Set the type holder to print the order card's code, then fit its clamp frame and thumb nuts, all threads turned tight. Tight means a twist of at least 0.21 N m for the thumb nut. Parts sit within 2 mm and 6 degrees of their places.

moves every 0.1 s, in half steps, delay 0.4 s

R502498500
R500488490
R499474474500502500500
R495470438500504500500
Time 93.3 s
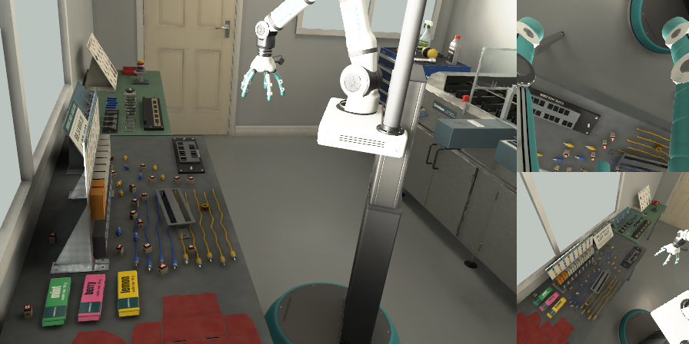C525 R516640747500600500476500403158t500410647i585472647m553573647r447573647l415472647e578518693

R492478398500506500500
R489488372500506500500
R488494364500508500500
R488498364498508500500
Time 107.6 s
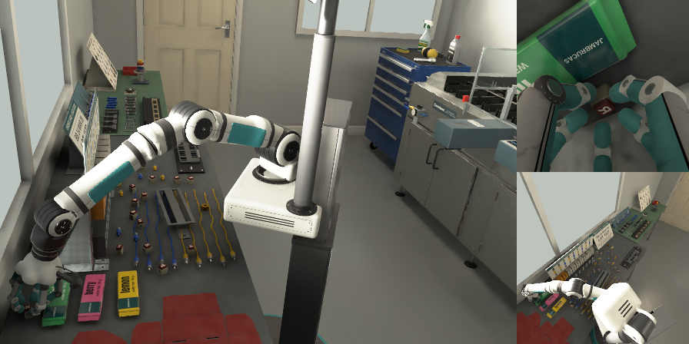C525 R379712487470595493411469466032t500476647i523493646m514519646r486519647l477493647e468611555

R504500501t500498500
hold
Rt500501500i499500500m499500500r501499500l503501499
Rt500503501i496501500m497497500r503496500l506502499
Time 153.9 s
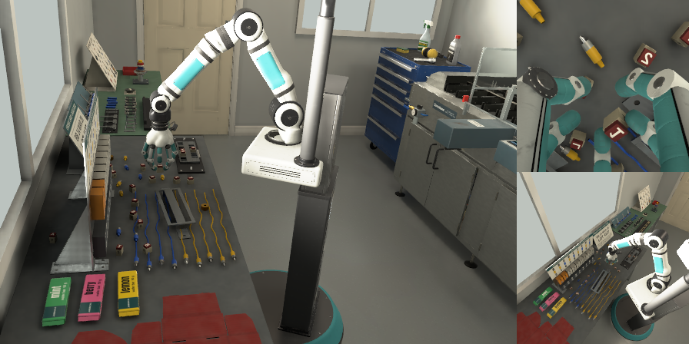C525 R424699676498600506521506402048t500468647i531491646m519526647r480526647l470490646e499565686

R540498623502506500500r502499500
R540498623502506500500
R540498621500506500500m498499500r503499500
R539500619500506500500
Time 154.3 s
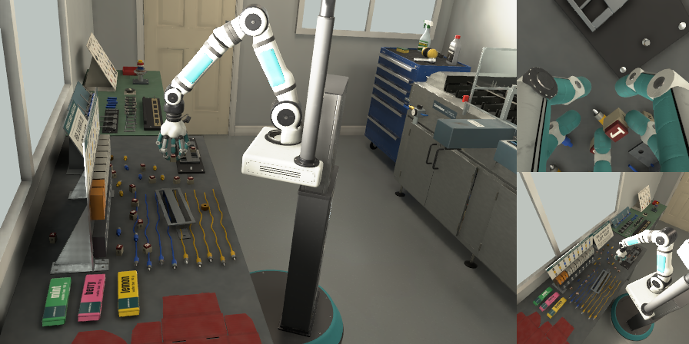C525 R433699702499600506516507401048t500468647i531491646m519526647r481526646l470490646e504562695

R536504611502506500500
R527514583502506500500
R515522550m498499499
R506516523
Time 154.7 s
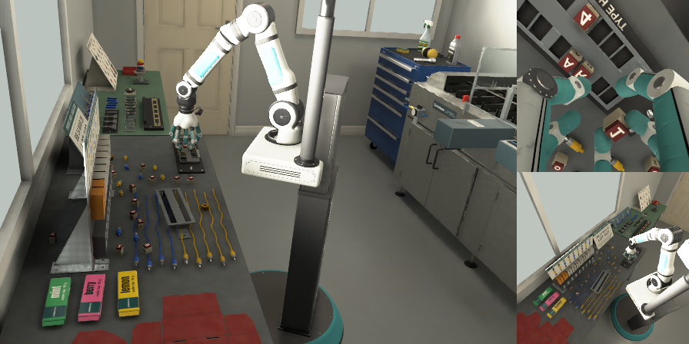C525 R442699732499600506510506401048t500468647i531491646m519526647r481526647l470490646e508561704

Rr502500499
R502498500502500500500
Rr502501499
hold
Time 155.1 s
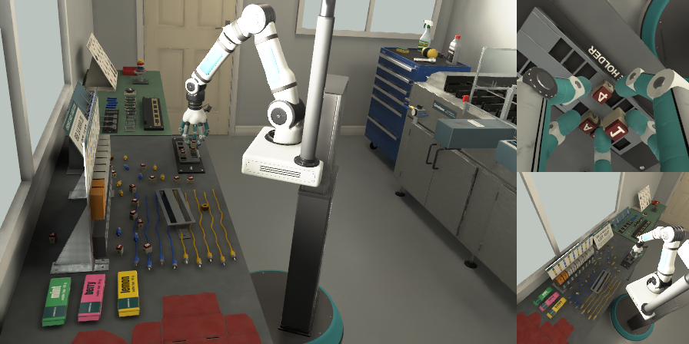C525 R448701749499600506506506400048t500468647i531491646m519526647r481525647l470490646e507563712

R502500500
R502506498500498500500r503500500
R501514496500496500500m498500499
R502520498500496500500
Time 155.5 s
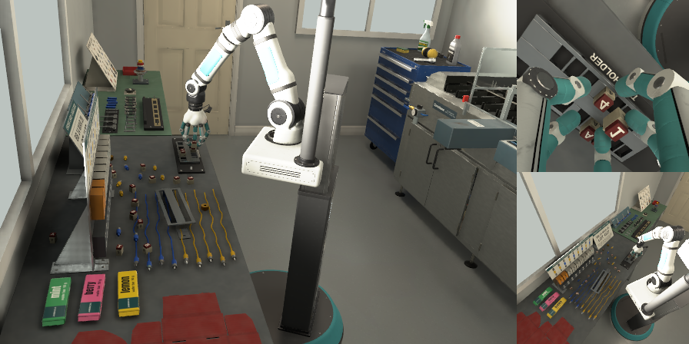C525 R448702751499600507507507400048t500468647i531491646m519525647r481525646l470490646e506563712

R502520500500496500500
R502518500
R502516500
R502514500
